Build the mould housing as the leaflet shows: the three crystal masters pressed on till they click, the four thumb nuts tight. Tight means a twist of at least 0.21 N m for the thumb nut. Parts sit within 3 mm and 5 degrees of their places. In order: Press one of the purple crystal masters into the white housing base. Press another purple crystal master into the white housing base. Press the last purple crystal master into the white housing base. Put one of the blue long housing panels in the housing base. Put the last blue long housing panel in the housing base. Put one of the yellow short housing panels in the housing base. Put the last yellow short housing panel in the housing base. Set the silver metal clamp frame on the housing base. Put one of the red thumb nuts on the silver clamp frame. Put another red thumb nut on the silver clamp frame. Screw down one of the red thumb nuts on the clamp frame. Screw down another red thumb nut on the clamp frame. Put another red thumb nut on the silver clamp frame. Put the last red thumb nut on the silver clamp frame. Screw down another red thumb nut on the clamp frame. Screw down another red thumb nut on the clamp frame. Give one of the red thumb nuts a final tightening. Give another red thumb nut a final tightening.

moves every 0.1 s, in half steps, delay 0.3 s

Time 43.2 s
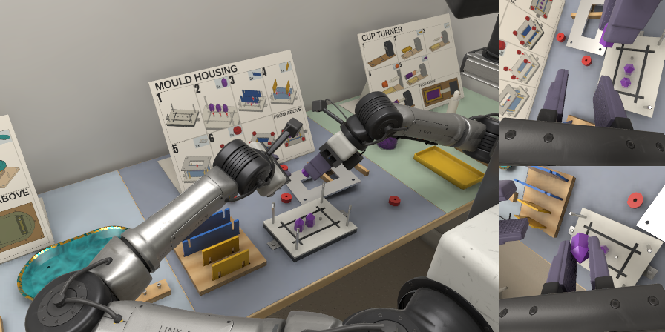C536 R534637428446584499537525590018e634623449 L506625417537558573569536437033e442615319

R526560495510456444500 L451494461486470471500
R520560497507464455500 L469498477493482481500
R512556499503478472500 L487498491
R506542500501492487500
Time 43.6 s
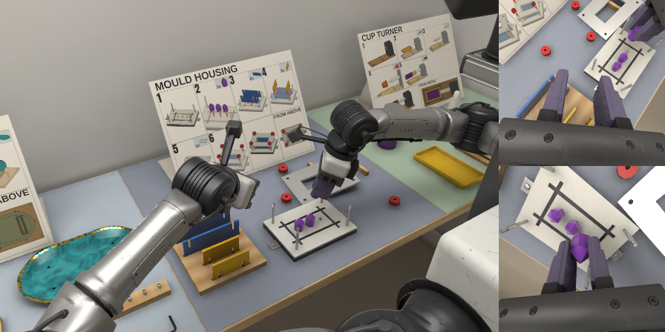C536 R539649427482598499514503599018e623617450 L493623406532557575590506457033e440612300

R504520499 L502500501498500501500
R500504500
L501500502500500500500
hold
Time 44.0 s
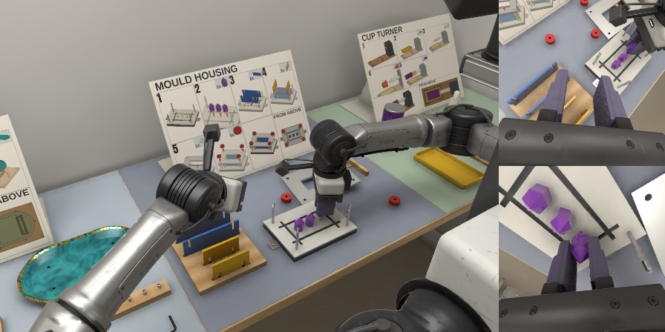C536 R542659427500600500501500600018e620619449 L491623404531557576592500462033e440612297

L500500500
hold
R500502500
R500506500
R502508499
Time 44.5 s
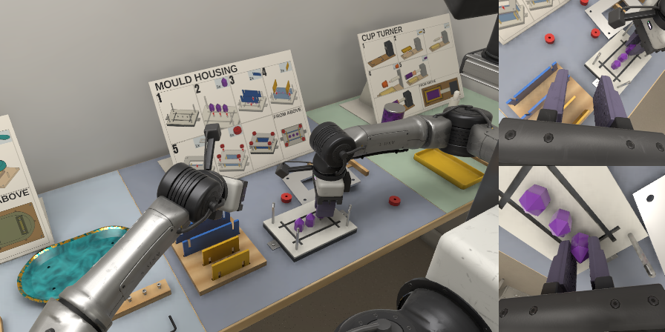C536 R541659427500600500501500600018e620619449 L491623404531557576593500462033e440612298

R502508499
R500508500
R500508500
R500508500
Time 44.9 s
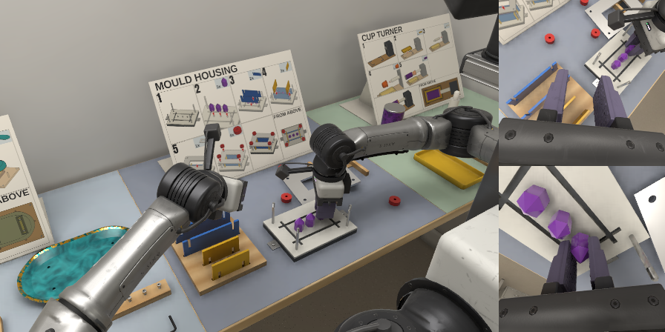C536 R542661427500600500501500600018e620620449 L491623404531557576593500462033e440612298

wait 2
R498506501
R499504502
R496504501
hold
R498504499
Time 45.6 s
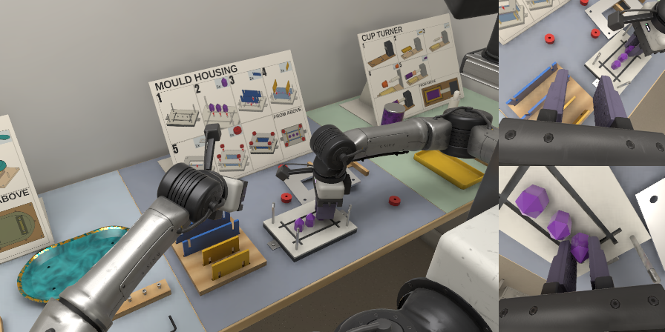C536 R542661427500600500501500600018e620620449 L491623404531557576593500462033e440612298

hold
R499504498
hold
R502504499
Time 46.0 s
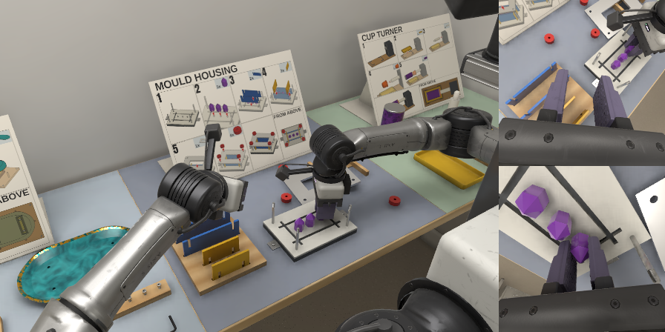C536 R542661427500600500501500600018e620620449 L491623404531557576593500462033e440612298

hold
R501502502
R499500502
R497500503
hold
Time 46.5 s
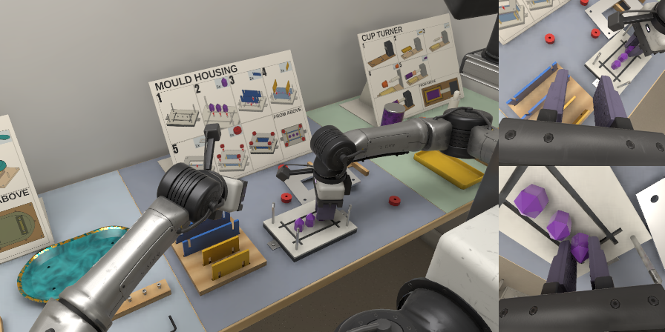C536 R542661427500600500501500600018e620621449 L491623404531557576593500462033e440612298

R498500501
R498502501 L498500501
hold
hold
hold
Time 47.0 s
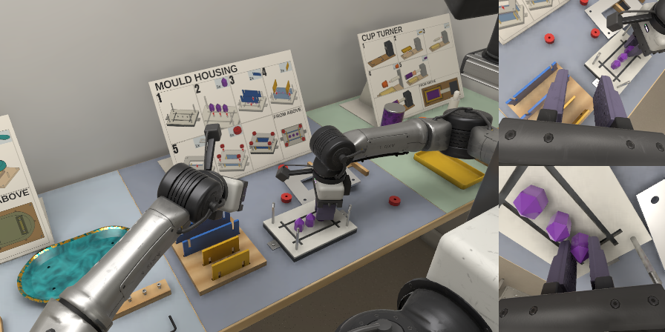C536 R542662427500600500501500600018e620621449 L491623404531557576593500462033e440612298

hold
R498506501
R500512500
R500516500
R500522500
hold
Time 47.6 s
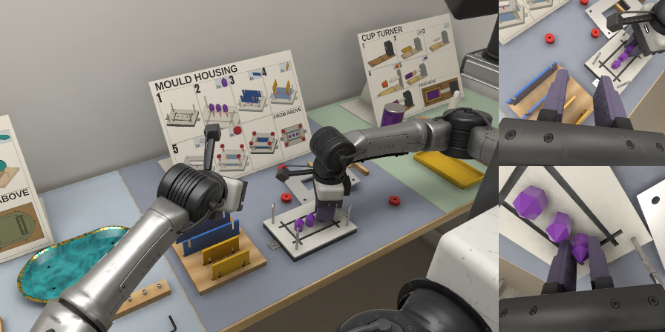C536 R542662427500600500501500600018e620621449 L491623404531557576593500462033e440612298

hold
R500514500
R500508500
R500502500
R498500501500500500510
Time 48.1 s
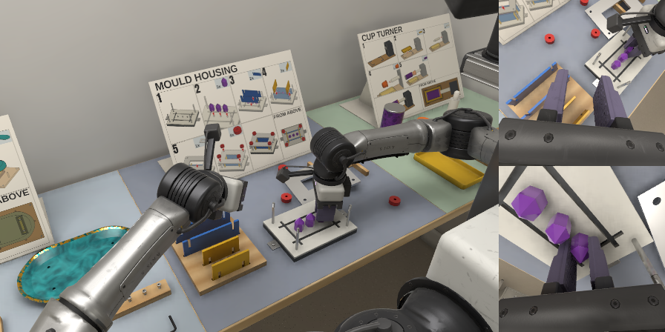C536 R542662427500600500501500600018e620621449 L491623404531557576593500462033e440612297

R498498501500500500509
hold
hold
hold
hold
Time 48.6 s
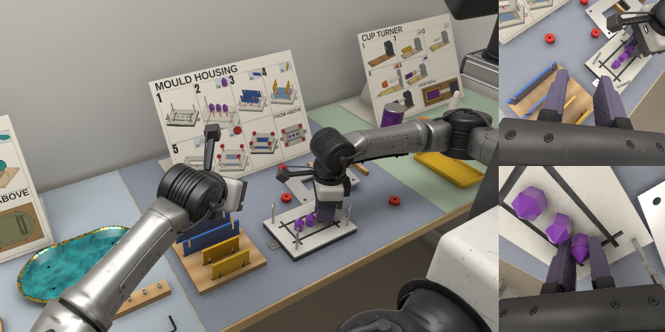C536 R542662427500600500501500600028e620621449 L491623404531557576593500462033e440612297

hold
hold
R500472500 L479500489
R498440499 L456500474
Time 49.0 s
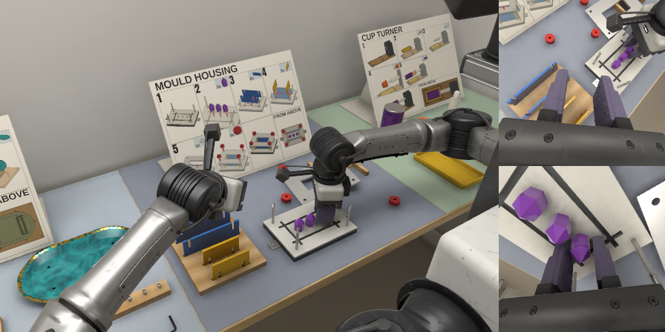C536 R542662427500600500501500600027e620621449 L491623404531557576593500462033e440612298

R482410494497496505500 L432500460
R461402485495490512500 L420502455
R424428476490484523500 L430500460
R390464465484478533497 L449500472
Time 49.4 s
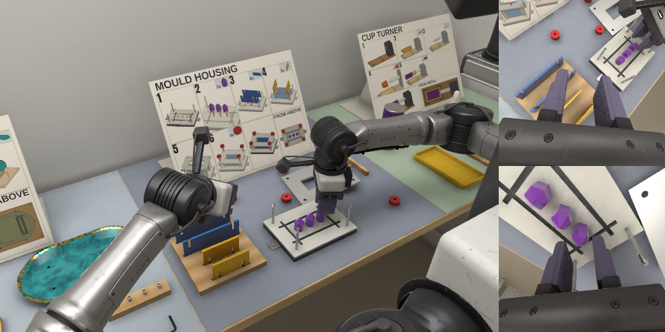C536 R539648426497600499499501600027e619615450 L480623398531557576593500462033e440610288

R372490459481474540500 L476500486
R365500458483474546500 L491500496
R368504460485476547500 L500500500
R368504460487476547500
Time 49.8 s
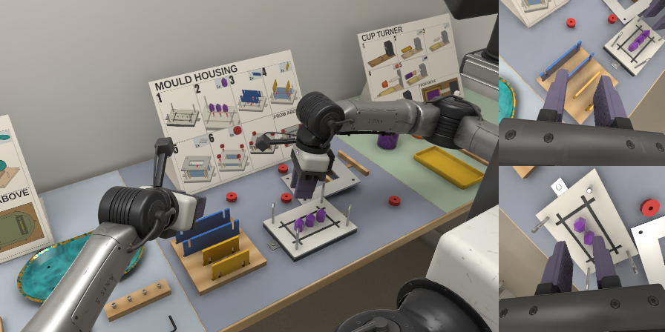C536 R516640419474595485481510598027e606615447 L471623393531557576593500462033e442607278

R367504458490478548496
R369504457492478550500
R379512463494482547500
R395522469494486541500
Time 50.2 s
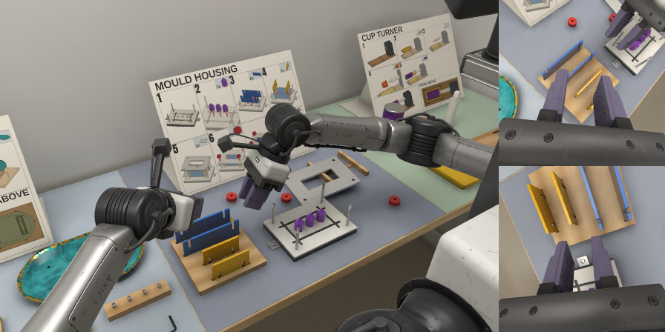C536 R491640411451583472463510592020e591623438 L471623393531557576593500462033e442607278

R435538480497492528500
R471546491499496513500
R494536500501500504500
hold
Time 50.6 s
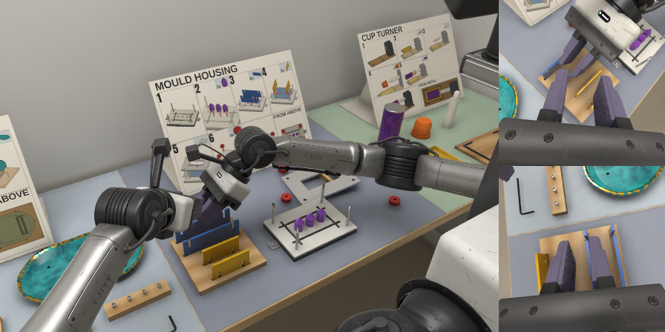C536 R469644404434565462451501587020e580631428 L471623393531557576593500462033e442607278

hold
hold
R502518499500498500500
R504534499
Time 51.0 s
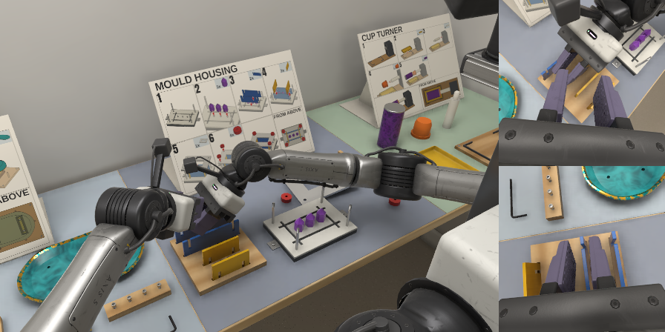C536 R469649404433564462451500587020e580634427 L471623393531557576593500462033e442607278

R502540499500498500500
R499532498
R499518498
R500506500
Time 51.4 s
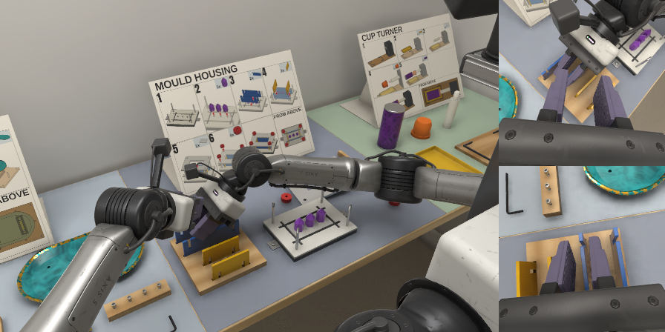C536 R469654404434564461450500586020e581636426 L471623393531557576593500462033e442607278

hold
R501500502500500500480
hold
hold
hold
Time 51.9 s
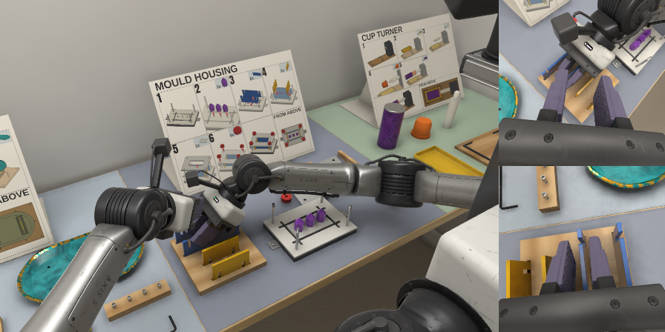C536 R469657404434564461449500586020e581638425 L471623393531557576593500462033e442607278

hold
hold
hold
hold
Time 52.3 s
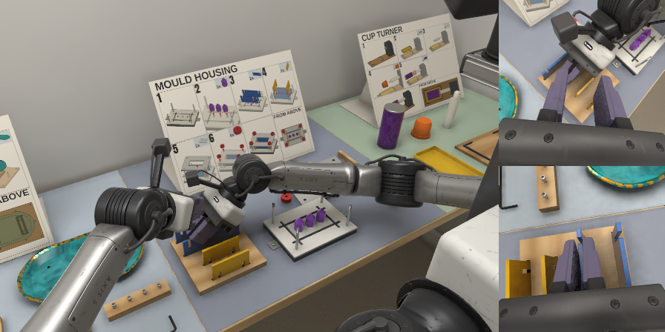C536 R469657404434564461450500586004e581638425 L471623393531557576593500462033e442607278

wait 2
R500474500
R500446500
R501416502
R507400502
R532402512
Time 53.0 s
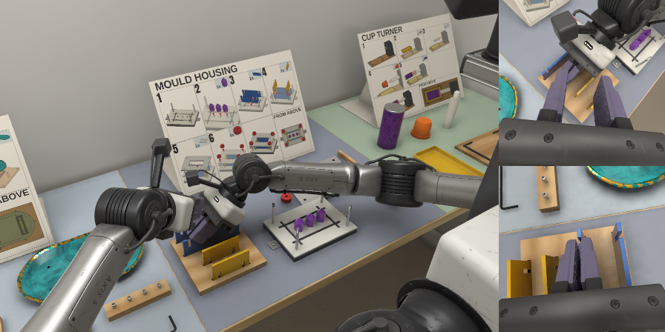C536 R469653404434564461450500586004e580635427 L471623393531557576593500462033e442607278

R560416524
R588446535501500498500
R603470539 L503504503500502500500
R608492542499500498500 L507512519499512502500
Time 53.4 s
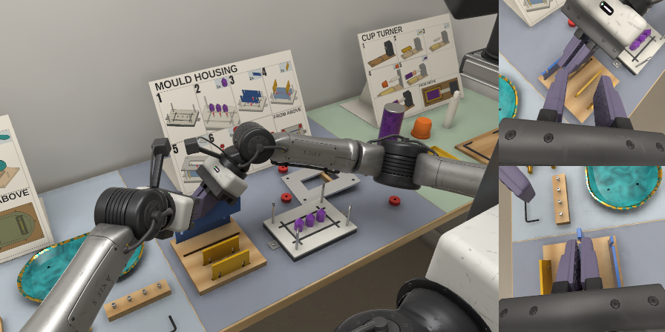C536 R473633406434564462450500586004e584626433 L471623393531557576593500462033e442607278

R610502542499500498500 L512524538495522503487
R610508544 L518538563493536506500
R607516545501500498500 L525550580493546506500e494540613
R595538539 L527556588493552504500
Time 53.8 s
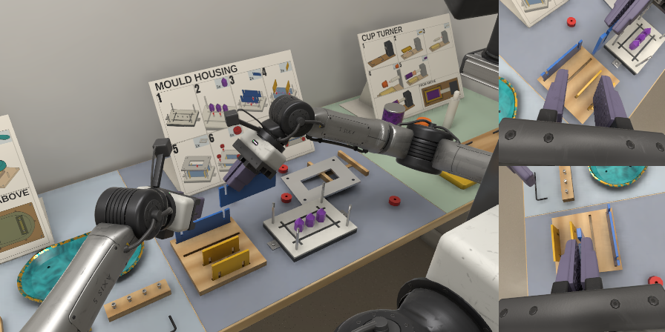C536 R495627414434565462450500587004e604626443 L472625395535558573590500457033e441609284

R578560529499500498500 L526554584495552503500
R546582517 L524556576497548503500
R518588508499500498500 L518556563499540502500
R504578501 L511552541500524500500
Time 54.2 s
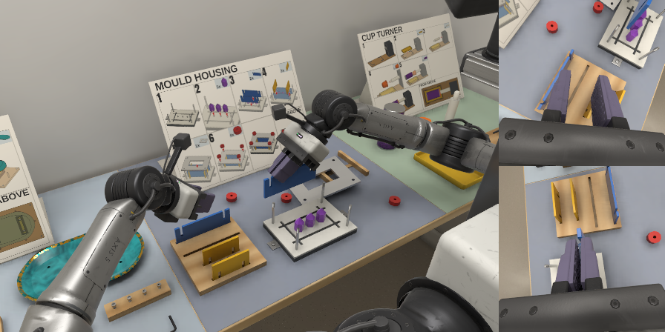C536 R516633423434566463451499587004e625632446 L477635412555563554570500428020e441619310

R500558500 L503544518500510500500
R501532498 L501528502
hold
R500500500
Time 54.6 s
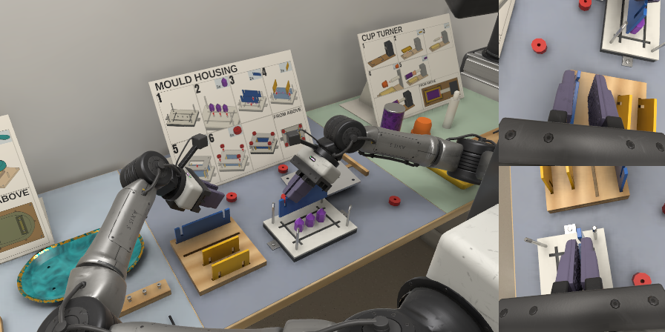C536 R521649424435566463451500587004e630640443 L481646424567564538550500413020e446625325

hold
hold
R500500500
hold
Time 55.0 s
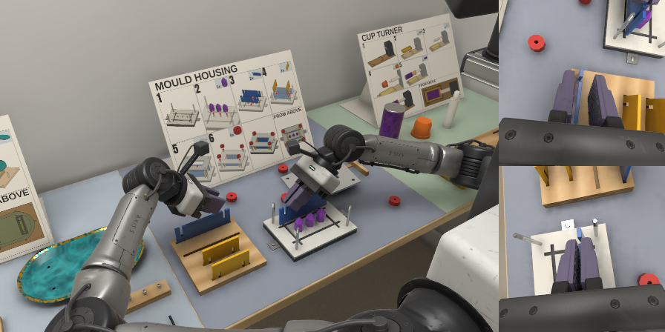C536 R521652424435567463451500587004e630640443 L481649424567564538550500413020e446626325

R501502502
R501504502500498500500
R502508499
R501508498
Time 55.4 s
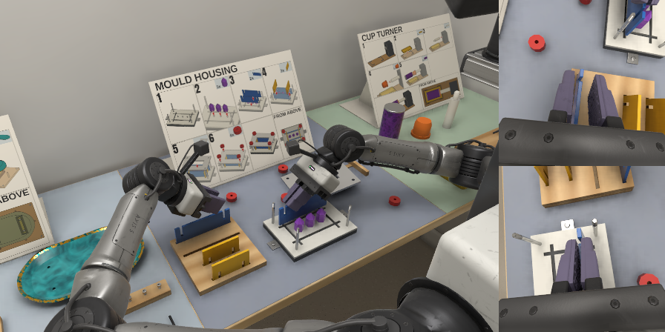C536 R521652424435567463451500587004e630640443 L481649424567564538550500413020e446626325

R500506500
R498504501
R496504499
hold
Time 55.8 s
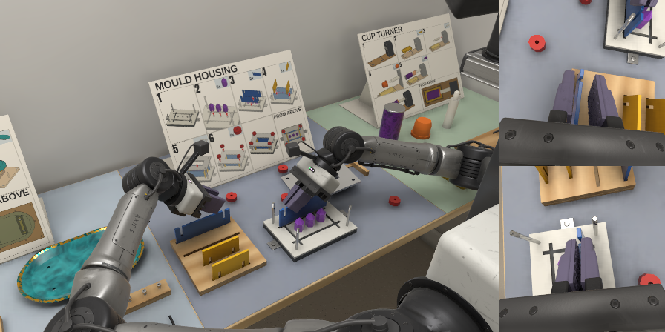C536 R521654424435566462450500587004e631641442 L481649424567564538550500413020e446626325

R498500499
R498500499
L498500501
hold
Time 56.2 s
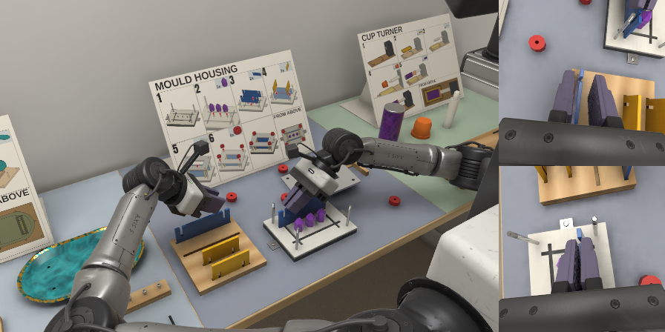C536 R521654424436567463450500587004e630641442 L481649424567564538550500413020e446626325

R499502498
R500504500499500502500
R500506500497500505500
R501506502497500505500
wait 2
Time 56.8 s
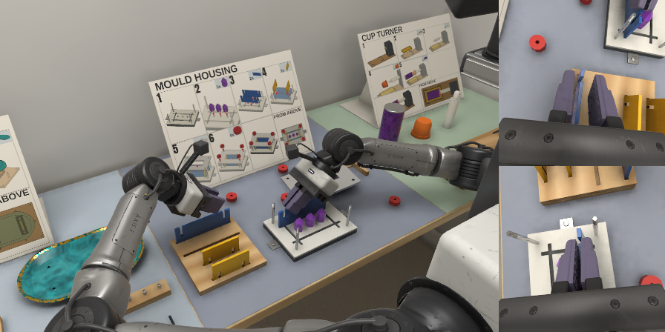C536 R521655424435566462450500586004e631642442 L481649424567564538550500413020e446626325

R500500500501500502500
hold
hold
R500500500500500500510 L502516499
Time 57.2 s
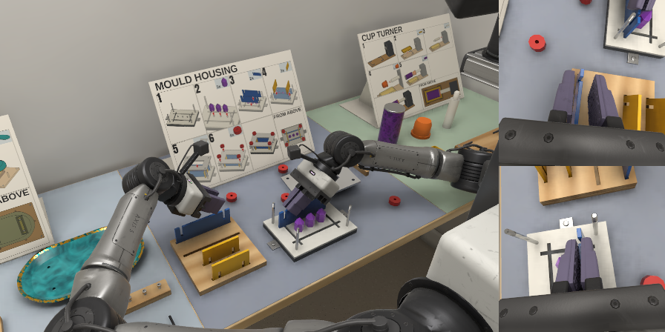C536 R521655424434564462450500587004e632643441 L481649424567564538550500413020e446626325

R500500500500500500508 L504532499501502502500
L504538499
L502534499
L500520500
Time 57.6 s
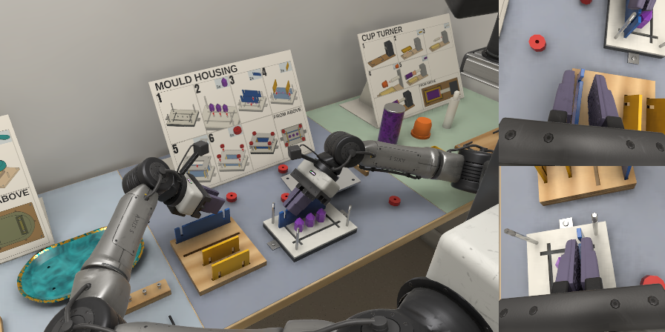C536 R521655424433564462450500587004e632643441 L481651424567564538550500413020e447627325

L500506500
hold
L500500500500500500480
hold
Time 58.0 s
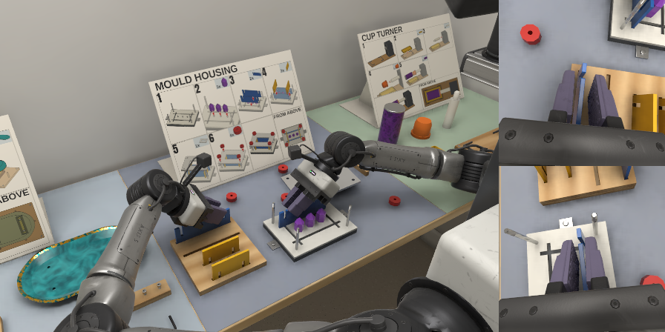C536 R521655424433564462450500587012e632643441 L481657424566565538549500413020e447629325

hold
hold
hold
hold
hold
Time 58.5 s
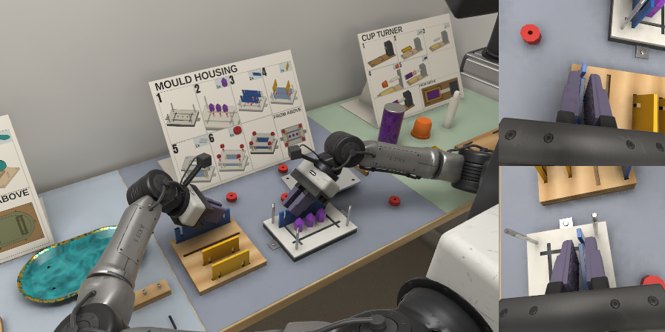C536 R521655424433564462450500587012e632643441 L481657424566565538549500413005e447629325

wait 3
R501472502 L500472500
R508444506500504500500 L502440499
R541434522500516500500 L513408501
R579440542500530500500 L531396500
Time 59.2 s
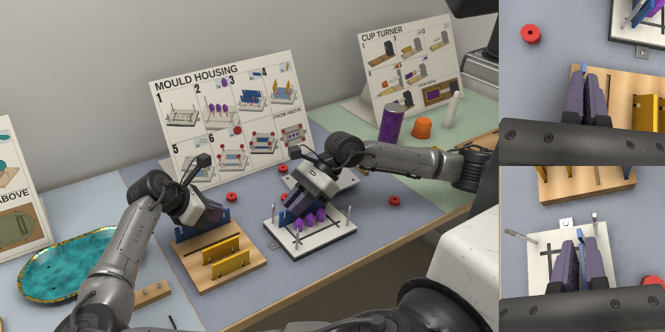C536 R521653424434564462450500587012e632642442 L481655424566564538549500413004e447628325

R602446552501538502500 L572418500e494462516
R607448555501540502500 L609454499498500501500
R607450553499540504500 L626482498
R605450553500540506500 L628496498498500501500
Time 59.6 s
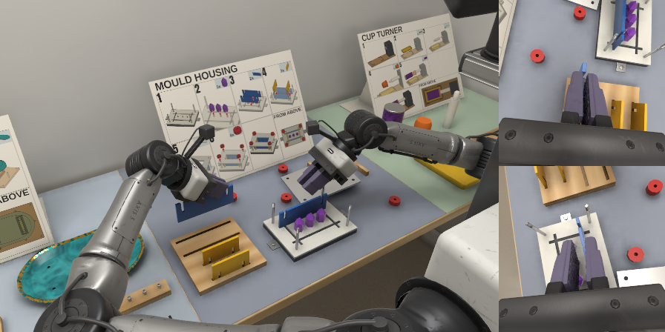C536 R535640432427564476468499595012e647635444 L489635424566565538549501413004e445620327

R605452553498540507500 L629504497
R598454551498538509500 L629506496499500502500
R579462542500530506500 L627510496
R555474529499520504500 L619518498
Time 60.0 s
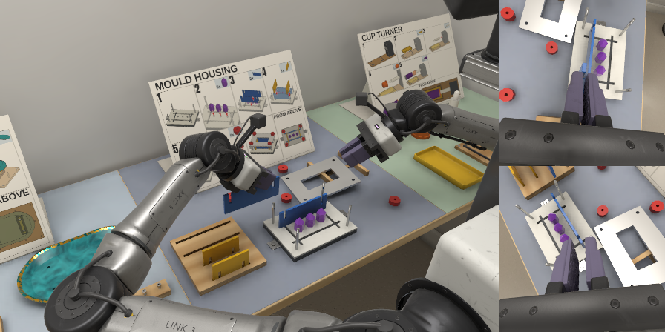C536 R558629443420561498498499600012e672627440 L516634423565566537549500413004e448619336

R527486516499510504500 L593544499
R507496504501504502500 L564570498
L532574498
R498500499 L508562498e508522498
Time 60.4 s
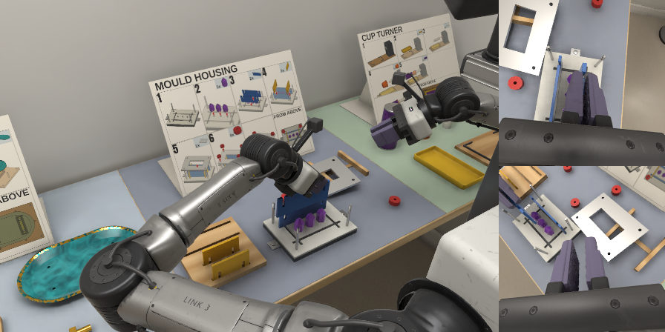C536 R571623450419557511514500599012e686621434 L541639423565567537549500413004e455622348

L498536501e501508496
Le501506498
L500500500499500502500
hold
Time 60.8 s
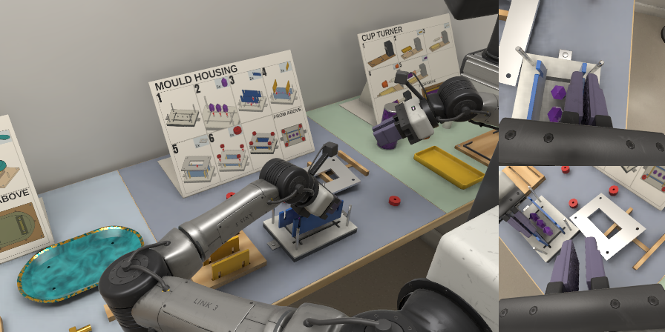C536 R571623450419557512515500599012e686621434 L545651422565567537549500413004e457628348

L499500498500500500500
hold
hold
L502502499
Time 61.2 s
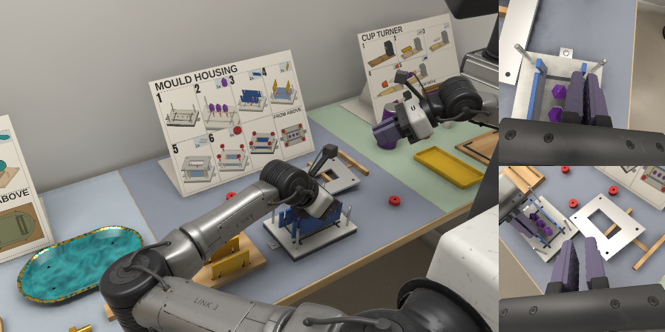C536 R571623450419557512514500599012e686621434 L545652422564567537549500413004e457628348

L504506499
L504508499
L502508499
L500508500
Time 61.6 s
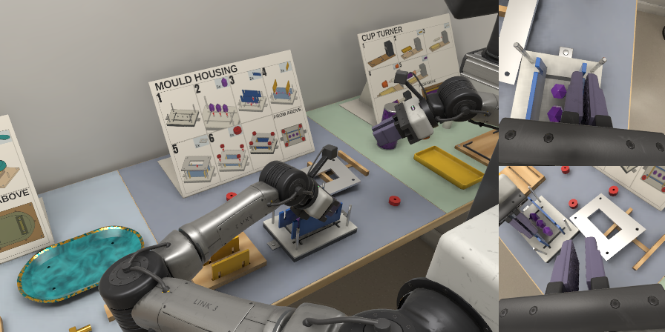C536 R571623450419557512514500599012e686621434 L545652422564567537550500413004e458629348

L500506500
L502504501
L503502503
hold
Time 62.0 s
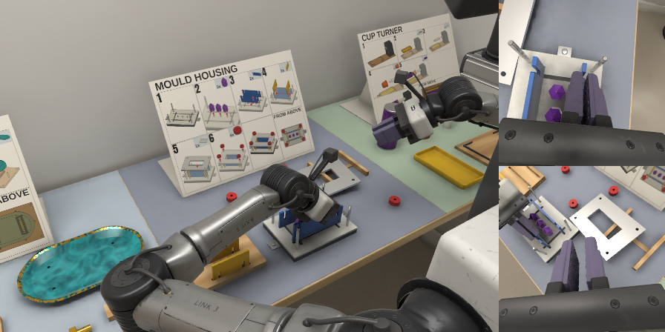C536 R571623450419557512514500599012e686621434 L546654422564567537550500413004e458630348

hold
hold
L500502500501500498500
L499504498503500495500
L498506499
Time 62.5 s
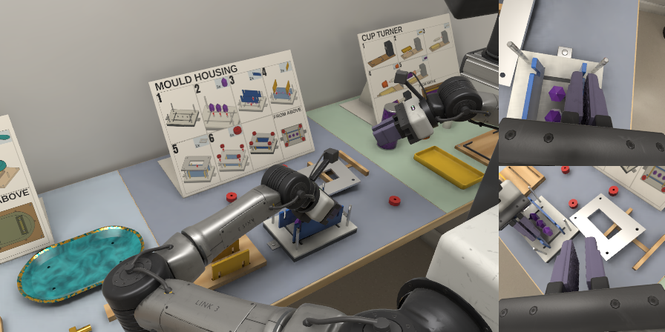C536 R571623450419557512514500599012e686621434 L546654422565567537549500413004e458630348

L498506499501500498500
hold
hold
hold
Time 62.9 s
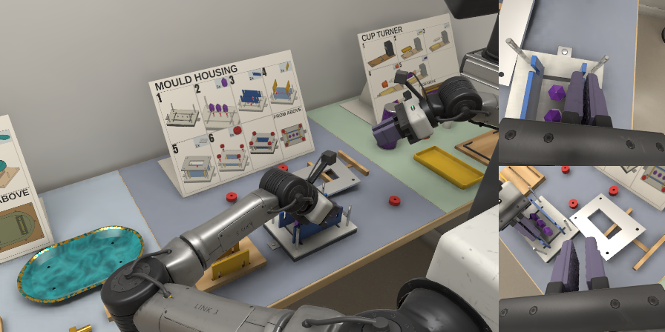C536 R571623450419557512514500599012e686621434 L546655422566565538549500413004e458631347

L500502500500500500510
L500502500500500500508
hold
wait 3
R488502493499498498500 L500486500
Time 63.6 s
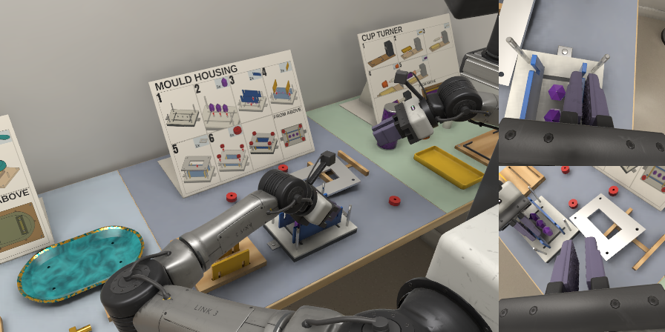C536 R571623450419557512514500599012e686621434 L546655422566565538550500413012e458632346

R468506481499494498500 L500462500
R442512468501488496500 L477448491500494500500
R418516455502484493500 L440450476500488500500
R401520445502482491503 L409460461500482500500
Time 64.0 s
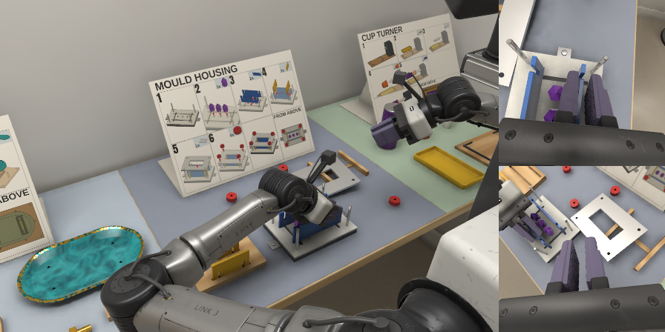C536 R567624447419558509511500599012e683623436 L546650422566564538550500413012e457630347

R396522440500480494500 L397468454500480500500
R398520440500480494500e383520528 L395474453502480499500e455468398
R401520443502480493500 L397474454502478499500
R401520443502480493500 L396472457502478499500
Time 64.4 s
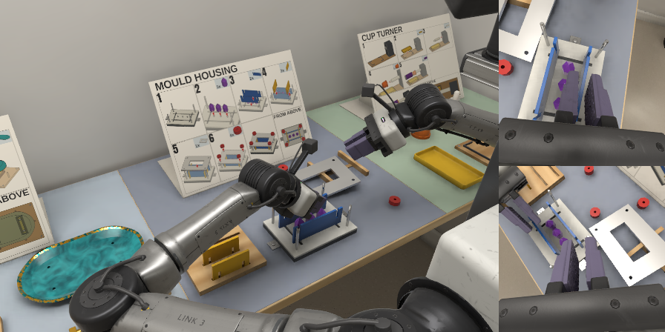C536 R548628437421562500499499600012e660630443 L529643415561564546560500420012e448624333

R400520441500478494500 L395474455502480499500
R400520441500478494500 L395474453502480499500
R400520441501480496500 L395474455501478498500
R400520441501480496505 L393474455501478498500
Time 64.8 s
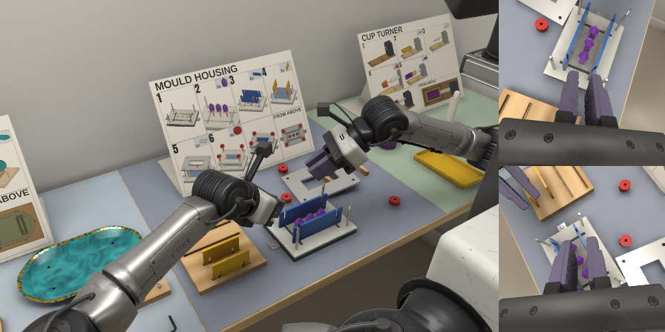C536 R524633423426566487481498598015e635633446 L504636404553563557573501432012e441617309

R401520443501478496500 L393474455501478498500
R401520443499478496500 L395474455503478497500
R399520444499480498500 L395474455503480497500
R405522446499480498500 L395474455503480497500
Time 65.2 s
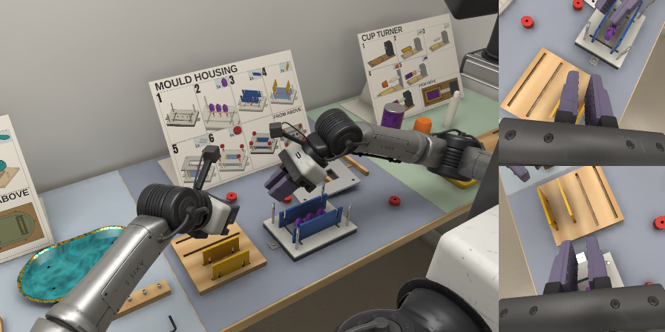C536 R505637412431569478468499595015e611633443 L484631396545562565582501443012e440611288

R413526450499482498500 L400474456503480497500
R432532462499486498500 L414478462504482499500
R463540478500492500500 L435484471504486499500
R488534495 L461490483
